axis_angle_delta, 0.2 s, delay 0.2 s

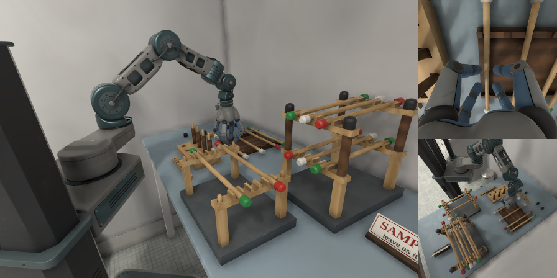R 511 -356 55, 0 0 -100, -22 -97 0, 40, tips 0 -30 157, 30 0 157, 0 30 158, -30 0 157. Base. Camera -411 -436 431, 91 17 -37, 15 -98 -10

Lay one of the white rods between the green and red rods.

position: -0.1 0.1 -1.8; rotation: 0.06 -0.04 1.00 0.2; gripper: 3.0; thumb: 0.0 0.5 0.0; index: -0.5 0.0 0.0; middle: 0.0 -0.5 0.0; ring: 0.5 0.0 0.0
base: 0.0 0.0 0.0
